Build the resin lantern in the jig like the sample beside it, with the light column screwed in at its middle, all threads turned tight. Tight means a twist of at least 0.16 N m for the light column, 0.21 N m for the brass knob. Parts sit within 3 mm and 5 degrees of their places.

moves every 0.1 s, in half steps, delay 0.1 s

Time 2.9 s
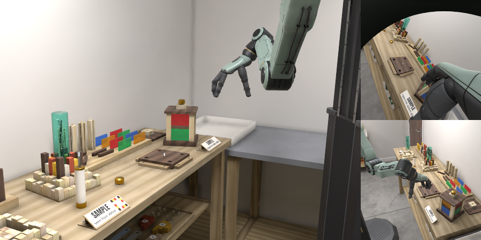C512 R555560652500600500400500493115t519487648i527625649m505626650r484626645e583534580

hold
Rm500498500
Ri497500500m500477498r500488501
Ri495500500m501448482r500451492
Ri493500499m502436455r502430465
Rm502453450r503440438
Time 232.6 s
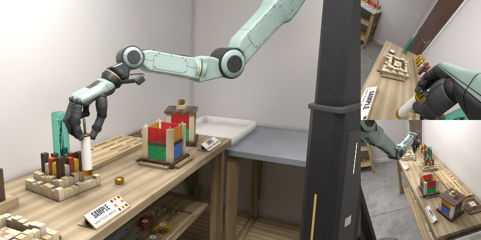C512 R434568519488599491420485442021t520536649i531575650m508576650r487551568e542528581

R547474588500494500500
R548476594500494498500
R550476595500492498500
R550476595502492498500
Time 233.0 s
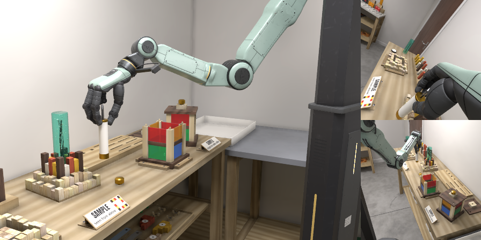C512 R445562538487599490423484439021t520536649i531575650m508576650r487551568e552537593

R550478595502494498500
R549478596500494498500
R550476593500492498500
R550476593502492498500
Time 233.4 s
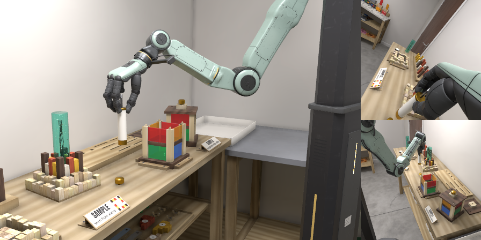C512 R456557559487599489426483435021t520536649i531575650m508576650r487551568e560543602

R550476595502492498500
R550476595500492500500
R549476596500494500500
R549478596502494498500
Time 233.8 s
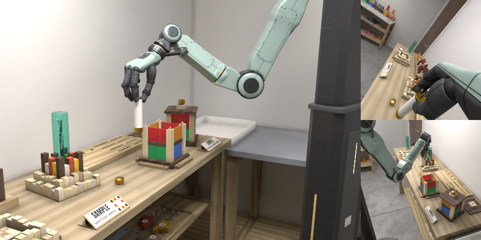C512 R467552580487598489430483431021t520536649i531575650m508576650r487551568e566546610

R548476594502494498500
R550478593500494498500
R550484593500494498500
R547492590502494498500
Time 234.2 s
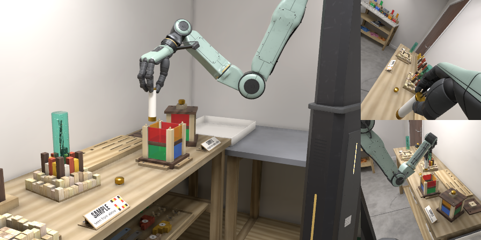C512 R478547601487598488433483428021t520536649i531575650m508576650r487551568e569547618

R536512570502496498500
R523536546
R511560522500498498500
R503578505
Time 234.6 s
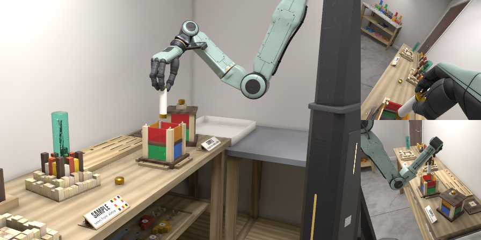C512 R485552614488599488435483426021t520536649i531575650m508576650r487551568e575548620

R500584500
R500584500502500500500
R500574500
R500560500
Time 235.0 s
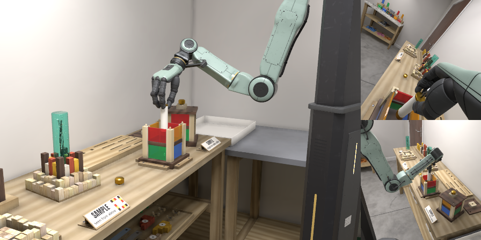C512 R485571614489599488435484426021t520536649i531575650m508576650r487551568e582551618

R500544500
R500534500
R502518500
hold
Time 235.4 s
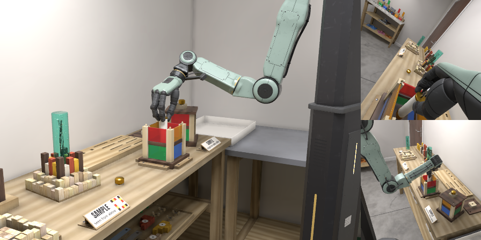C512 R485580614489599488435484426021t520536649i531575650m508576650r487551568e584551617

R500498500
hold
R500500500
R502502502
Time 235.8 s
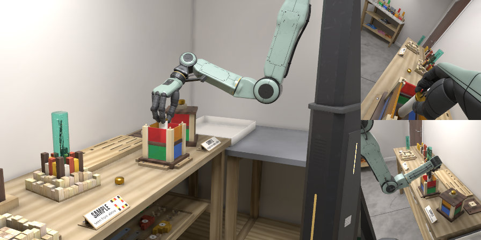C512 R485580614489599488435484426021t520536649i531575650m508576650r487551568e584551617

R503506503
R502510502500500502500
R502510502
R502510502
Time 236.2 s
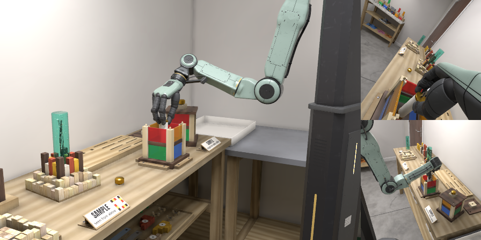C512 R485582615488599488435483426021t520536649i531575650m508576650r487551568e585551616

R500510500
R500510500
R500510500
R500510500
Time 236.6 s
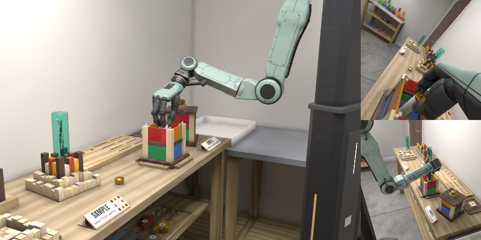C512 R485585615488599488435483426021t520536649i531575650m508576650r487551568e586552616

R500510500
R500508500
R500504500
hold
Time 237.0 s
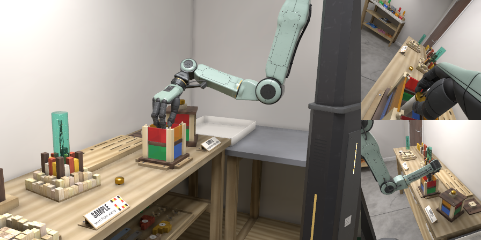C512 R485587615488599488435483426021t520536649i531575650m508577650r487551568e586552616

R502500500
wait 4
R502502500
hold
hold
Rt501512497r500501500
R502500500500502500500
R502500500500516500500t501511498m500494498
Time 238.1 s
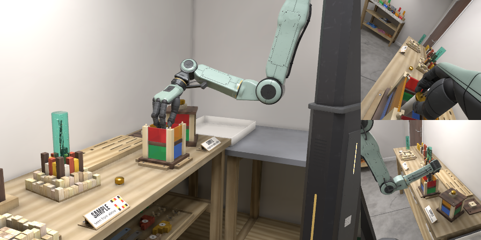C512 R485587615488599488435483426020t519536648i531575650m508577650r487552568e587552616

R502502498500534500500i498494499
R502500498500552500500t502510498
R503502497500562500500
R502502498500562502500t502510497i499494498
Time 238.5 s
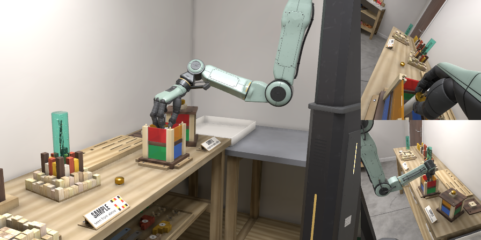C512 R485587615485599493413483454021t518536649i531575650m508577650r487552568e598553611

R502502498500556502500
R502502498500552500500
R502502498502550500500
R502502498502548500500
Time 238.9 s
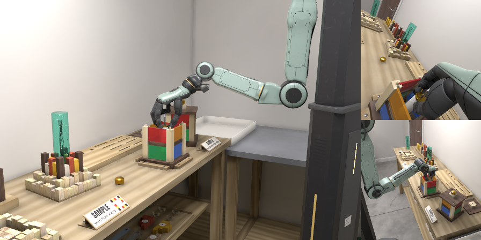C512 R485587614484599500402484493021t519536648i531575650m508577650r487552568e607553608

R500502498500548500500
R500502498500548500500
R500502498502548500500
R500502498502550500500
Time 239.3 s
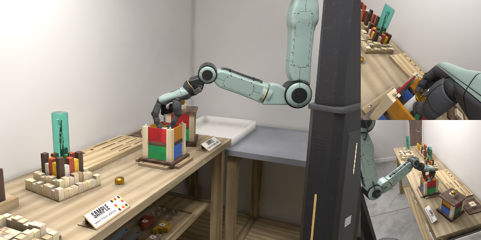C512 R485587614485599506406484528021t519536648i531575650m508577650r487552568e608553609

R500502498500554500500
R500500498500554500500
R498500498502558500500
R498502498502568500500
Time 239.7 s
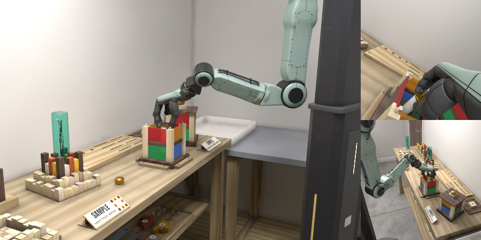C512 R485587614488599512426483565021t519536648i531575650m508577650r487552568e600553608

R497502497500574498500
R496502499500574498500
R496500499500574498500
R496500499500562498500
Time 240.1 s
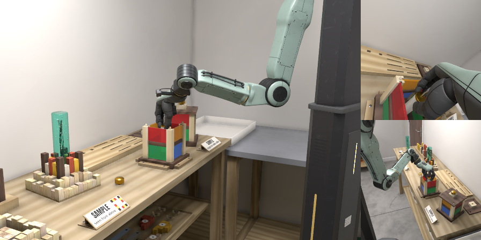C512 R485587614496599516473483595021t519536648i531575650m508577650r487552568e581550601

R498500500500544498500
R500500500500522498500
R500500500500506498500
R500500500
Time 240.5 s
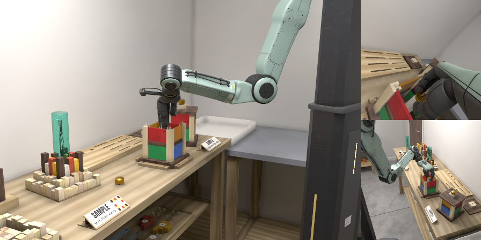C512 R484587614500599517493483598021t519536648i531575650m508577650r487552568e573548599

R500500500500500500500
hold
Rt501508498i499495498m500495498
R500502500t501503499i500498499m500498499
R500502500500498500500t500499500i500501500m500501500
R500500500500496500500
R500500500500494500500t500499500i500501500m500501500
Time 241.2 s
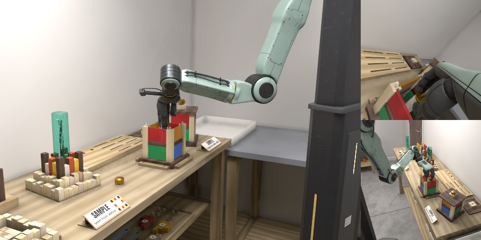C512 R484587614500599517492483598023t519534648i531576650m508578650r487552568e573548599

R500500502498482500500i500501500m500501500
R503500503496466501500t500497500i500503500m500503500
R505498505496444501500t500493500i500508500m500506500r500499503
R505498505496424501500t500493500r500497507
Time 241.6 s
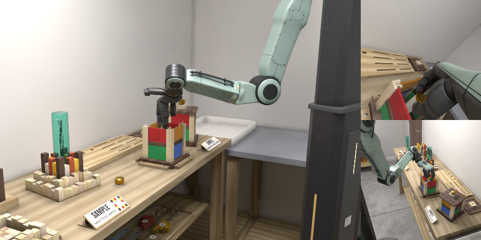C512 R484587614497599515473485595028t519532648i531578650m508580650r487552568e583551602

R503498505496422501500t500496500r500497508
R503498503498428502500r500498508
R500500500500432502500
R500502500500438502500r500500503
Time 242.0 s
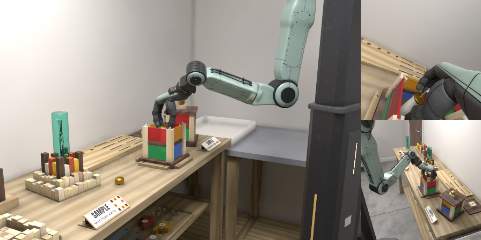C512 R485587615490599509425487565039t519527648i531585650m508585650r487548577e600553608

R500500502498444502500
R500500502498448502500r500500501
R500500502498450502500
R500500502498450500500
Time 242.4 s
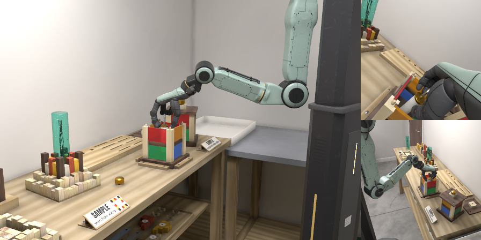C512 R485587615487599504405486527039t519527648i531585650m508585650r487548579e606553608

R498498502500450500500
R498500500500450500500
R500500500500450500500
R500500502500448500500
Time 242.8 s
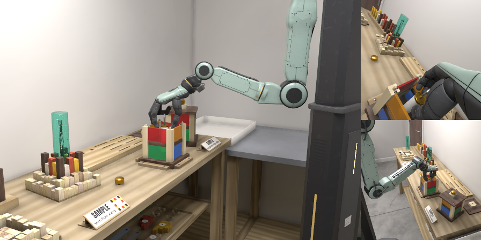C512 R485587615486599499402486489039t519527648i531585650m508585650r487548579e603554609

R500500502498444500500
R498500502498440500500
R498500502500438500500
R498500500500430498500
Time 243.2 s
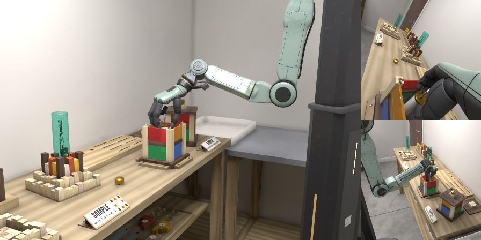C512 R485587615487599493416485448039t519527648i531585650m508585650r487548579e592553613

R498500500500420498500
R498500502500416498500
R498500500500414498500
R498498500500424498500
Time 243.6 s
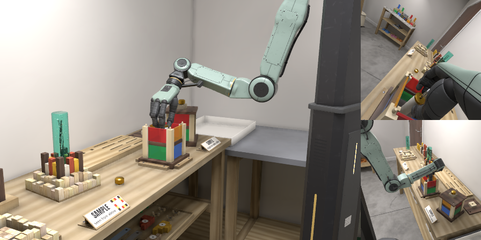C512 R485587615493599487461485409039t519527648i531585650m508585650r487548579e571547622

R500498500502442498500
R502500498502464498500
hold
hold
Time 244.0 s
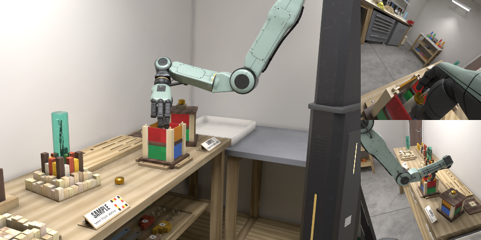C512 R485587614499599486498486401039t519527648i531585650m508585650r487548579e561543624

R502500502500500498500
R500500500
hold
Rt501503500i500497500m500496500
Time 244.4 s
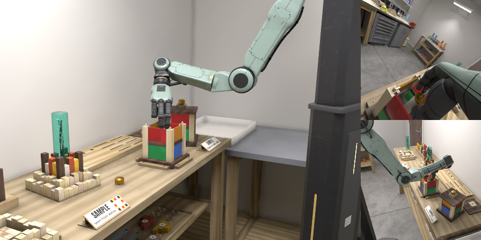C512 R485587614500599486498486401039t519527648i531585650m508585650r487548579e561542624

Rt501505500i500495500m500495500
Rm500495500
Rt500504500i500495500m500494500
Rt500499500i500495500m500494500
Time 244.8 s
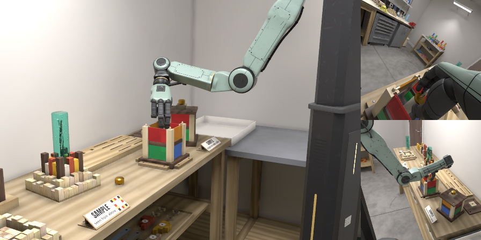C512 R485587614500599486498486401030t520531649i531580650m508580650r487548579e561542624

Ri500495500m500494500
Ri500495500m500494500
Ri500495500m500497500
Ri500495500m500500499
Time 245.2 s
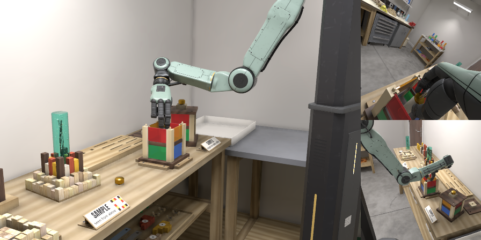C512 R485587614500599486498486401025t519529649i531574650m508573651r487548579e561542624

R500500502t500501500i499499500m500498499
Rt500505499i499498499m500496498
Rt501509498i499497498m500494498r500500497
R500500502500510500500i499496498r500500496
R500500502500526500500t501509499i499495499m499494498
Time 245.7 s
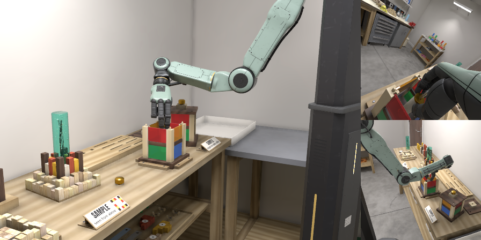C512 R485587614500599486497486401022t520531648i531573650m509573650r487548578e562543624

R502500502500548502500t500507499i499496499r500500497
R502500500502570502500t500508499i499495499r500500497
R502500500500582500500t501509498i499494498m500493497r500500497
R502500500500586500500r500501497
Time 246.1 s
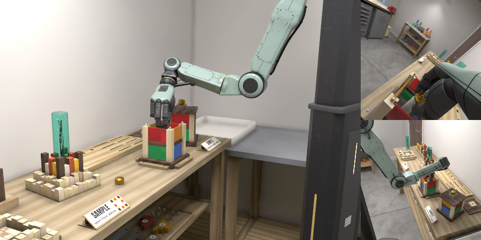C512 R485587614494599488456486411022t519532649i531573650m508573650r487549574e578550619

R502500500500584502500r500501497
R502500500500574502500r500501497
R502500500500566502500
R502502500502562502500i499495499r500501498
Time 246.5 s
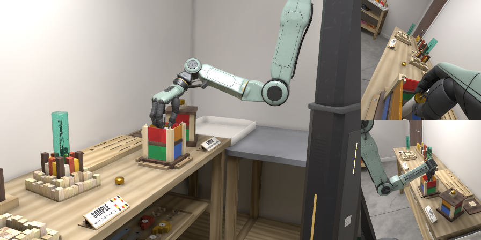C512 R484587614488599493413486452021t519532648i531572650m508572650r487550570e596553611

R502502500502558500500
R502500500500554500500
R502500500500552502500r500501499
R502502498502552502500
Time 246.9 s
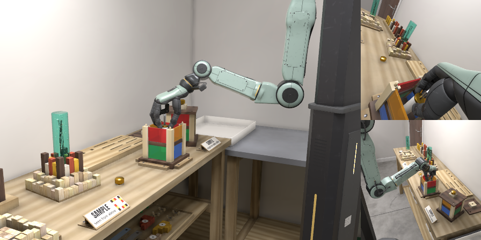C512 R484587615486599498401486494022t519532648i531572650m508572650r487551568e605554608

R502502498502550500500
R502500498502550500500
R502500498502550500500
R502502498500550500500
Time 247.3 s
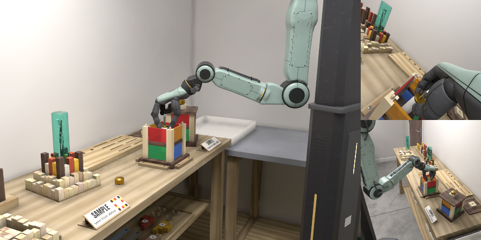C512 R484587615486599505406486532021t519532648i531572650m508572650r487551568e606554609

R500502498500552500500
R500502498502560498500
R499500496502566498500
R499500496502570498500
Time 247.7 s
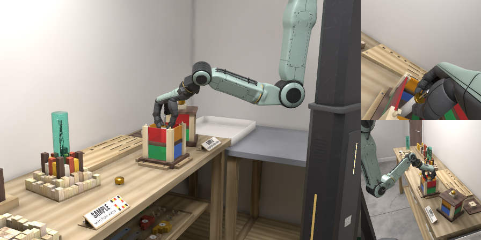C512 R484587615489599510428486568021t519532648i531572650m508572650r487551568e596553607

R500500498502578498500
R500500498500580498500
R499500496500566498500
R500500498502548498500
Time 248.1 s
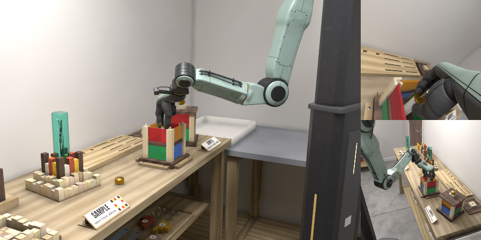C512 R485587615496599513477486596021t519532648i531572650m508572650r487551568e578550601

R500498498502526498500
hold
R500500498500502498500
hold
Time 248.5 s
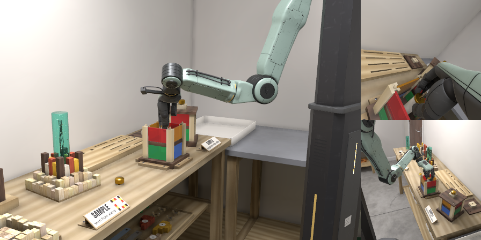C512 R485587615499599515493485599021t519532648i531572650m508572650r487551568e573548600

Rt501507499i500497499m500495499
R500500498500498500500t500502500i500499500m500498500
Rt500499500i500501500m500500499
R500500498500498500500m500500499
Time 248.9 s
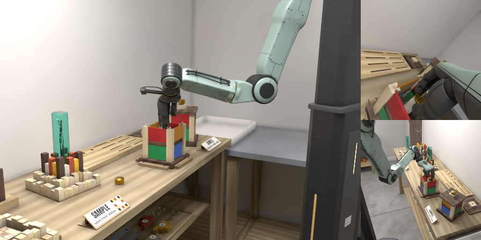C512 R485587615499599515493485599023t519531649i531573650m508573651r487551568e574548600

R500500500500494500500t500499500i500501500m500501500
R500500500500480500500t500499500m500501500
R502500500500462500500t500497500i500503500m500503500
R502500500498440500500t500494500i500508500m500509500r500499503
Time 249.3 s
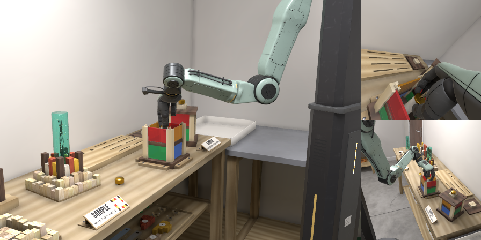C512 R484587615498599514481485597026t519530649i531574651m508575650r487551568e579550601

R502500502498424500500i500510499m500512499r500498507
R502498502500426500500t501498500m500508500r500497508
R502500502500430502500t501501500i500504500m500502500r500498508
R500502502498434502500t500502500
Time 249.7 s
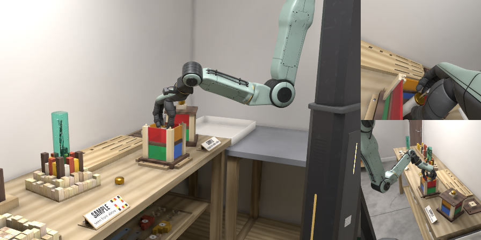C512 R484587615492599511434486574041t519525649i531584650m509586650r487549575e597553607

R500502500498440500500t500502500r500500503
R502500500500444500500
R502500502498448502500t500501500
R500500502498450502500r500500501
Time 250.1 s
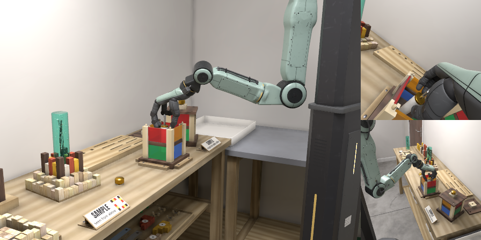C512 R485587615488599506408487536039t519527649i531585650m508585650r487548579e605554608

R500500502498450500500
R500500502500450500500
R498500500500450500500
R498500500498450500500
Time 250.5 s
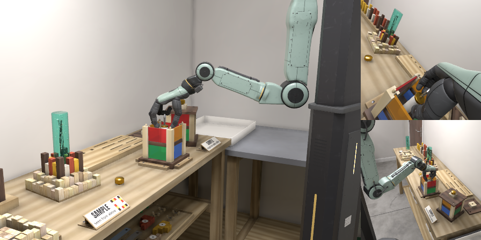C512 R485587615487599500401487498038t519527649i531585650m508585650r487548580e605554608

R500500502498448500500
R500500502500444500500
R498500502500440500500
R498500500500438500500
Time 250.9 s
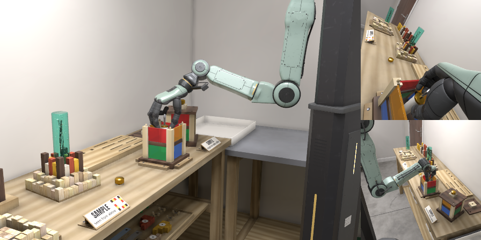C512 R485587615487599495410486458038t519527649i531585650m508585650r487548580e596553611

R498500500500430498500
R498500500500420498500
R498500502500416498500
R500500502500414498500
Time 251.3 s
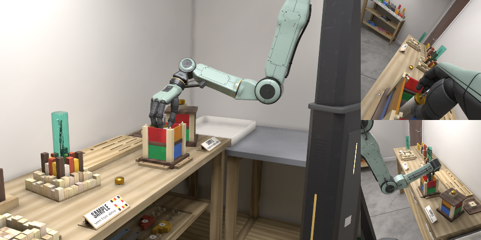C512 R484587614491599489447486416038t519527649i531585650m508585650r487548580e577549619

R500498500500424498500
R500498498501442496500
R500500498501464496500
hold
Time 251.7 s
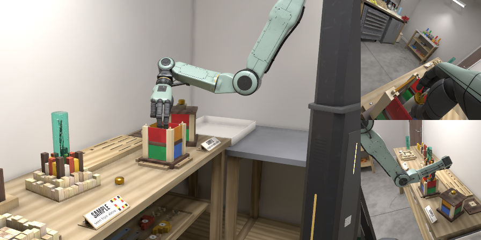C512 R484587614499599486495486401038t519527649i531585650m508585650r487548580e561543624

hold
R502500500500500500500
hold
hold
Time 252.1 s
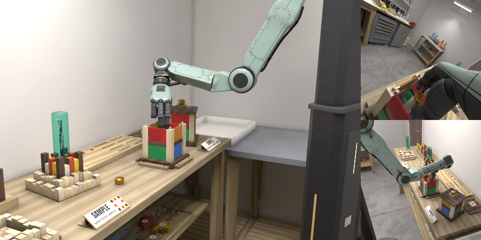C512 R485587614499599486498486401038t519527649i531585650m508585650r487548580e561542624

R500500500t500503500i500496500m500496500
Rt500505500i500494500m500495500
Ri500494500m500494500
Rt500504500i500494500m500494500
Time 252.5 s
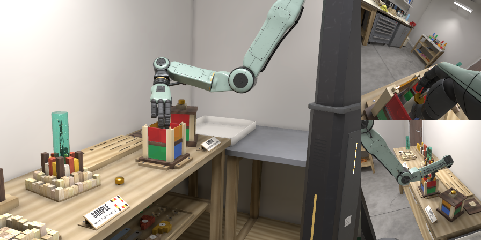C512 R485587614500599486498486401030t520531649i531580650m508580650r487548580e561542624

Rt500499500i500494500m500494500
Ri500494500m500494500
Ri500494500m500494500
Rt500501500i500498500m500499500
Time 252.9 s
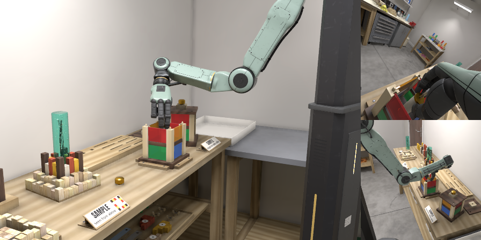C512 R485587614500599486498486401025t519530649i531573651m509574651r487548580e561542624

Rt500506499i499498499m500498499r500500499
Rt501510498i499496498m499497498r500500496
Rt501512498i499495498m499495498
Rt501510498r500500496
R500500500500510500500t501510498i499494498m500494498r500500497
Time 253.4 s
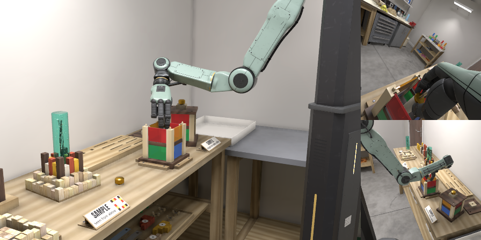C512 R485587614500599486498486401022t520532649i531573650m508573650r487548576e561542624

R500500500500526500500r500500497
R502500500502548500500r500500497
R502500500502570500500t501510498r500501497
R502500500500582502500
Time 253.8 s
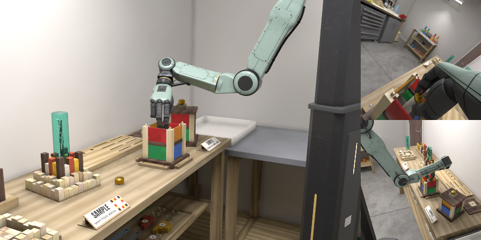C512 R484587614497599487471487405021t519532649i531573650m508573650r487548572e573548621

R502500500500584502500r500501497
R502500500500584502500
R502500500500576502500
R502500500500566502500r500501498
